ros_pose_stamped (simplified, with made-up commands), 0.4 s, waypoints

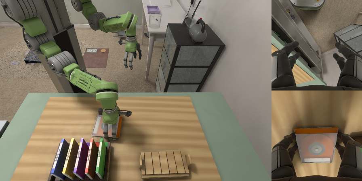R 534 -291 19, 1 0 -100, 41 -91 1, 112, tips 18 -65 147, 18 63 147, -18 63 147, -18 -65 147. L 423 120 102, 10 1 -99, 0 100 1, 100, tips 18 59 147, 18 -58 147, -18 -59 147, -18 59 147. Base. Camera 770 -545 662, -29 60 -75, 88 47 4
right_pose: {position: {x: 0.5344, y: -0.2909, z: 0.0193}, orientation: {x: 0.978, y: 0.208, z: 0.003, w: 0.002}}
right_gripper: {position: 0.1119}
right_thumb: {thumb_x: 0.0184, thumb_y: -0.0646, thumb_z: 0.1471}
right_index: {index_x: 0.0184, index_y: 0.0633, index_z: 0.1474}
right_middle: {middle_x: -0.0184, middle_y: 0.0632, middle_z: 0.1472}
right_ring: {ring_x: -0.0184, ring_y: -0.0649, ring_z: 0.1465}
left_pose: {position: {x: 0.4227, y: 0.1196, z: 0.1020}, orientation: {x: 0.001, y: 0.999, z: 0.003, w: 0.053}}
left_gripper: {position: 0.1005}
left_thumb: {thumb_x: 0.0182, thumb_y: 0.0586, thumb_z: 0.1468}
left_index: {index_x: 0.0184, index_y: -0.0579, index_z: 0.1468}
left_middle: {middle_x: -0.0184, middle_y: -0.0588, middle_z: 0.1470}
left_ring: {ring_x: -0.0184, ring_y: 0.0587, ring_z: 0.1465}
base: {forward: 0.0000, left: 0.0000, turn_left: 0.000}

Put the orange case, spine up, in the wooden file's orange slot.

right_pose: {position: {x: 0.5338, y: -0.2904, z: 0.0306}, orientation: {x: 0.978, y: 0.209, z: -0.001, w: 0.002}}
right_gripper: {position: 0.0969}
right_thumb: {thumb_x: 0.0184, thumb_y: -0.0534, thumb_z: 0.1496}
right_index: {index_x: 0.0184, index_y: 0.0472, index_z: 0.1498}
right_middle: {middle_x: -0.0184, middle_y: 0.0462, middle_z: 0.1496}
right_ring: {ring_x: -0.0184, ring_y: -0.0452, ring_z: 0.1501}
left_pose: {position: {x: 0.4234, y: 0.1192, z: 0.1018}, orientation: {x: 0.001, y: 0.999, z: 0.003, w: 0.052}}
left_gripper: {position: 0.1009}
left_thumb: {thumb_x: 0.0182, thumb_y: 0.0587, thumb_z: 0.1468}
left_index: {index_x: 0.0184, index_y: -0.0578, index_z: 0.1468}
left_middle: {middle_x: -0.0184, middle_y: -0.0586, middle_z: 0.1470}
left_ring: {ring_x: -0.0184, ring_y: 0.0584, ring_z: 0.1466}
base: {forward: 0.0006, left: 0.0004, turn_left: 0.000}
